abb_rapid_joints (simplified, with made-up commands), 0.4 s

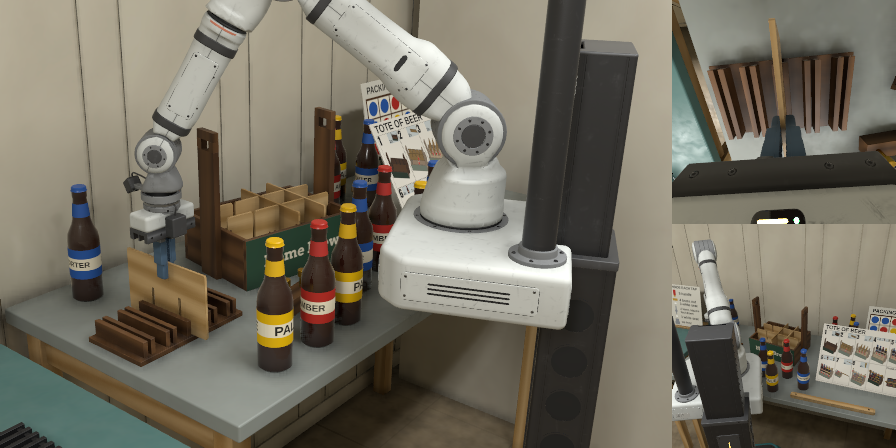R joints -15 45 105 0 29 38, 566 136 117, -1 0 -100, -39 -92 0, 4. Torso joints 602. Base. Camera -62 1393 733, 23 -91 -35, -97 -25 2
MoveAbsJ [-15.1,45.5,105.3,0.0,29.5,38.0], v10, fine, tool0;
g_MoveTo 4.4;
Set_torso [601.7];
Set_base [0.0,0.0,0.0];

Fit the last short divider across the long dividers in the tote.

MoveAbsJ [-15.0,37.9,105.9,0.0,36.5,38.0], v200, fine, tool0;
g_MoveTo 0.5;
Set_base [-0.2,0.0,0.0];
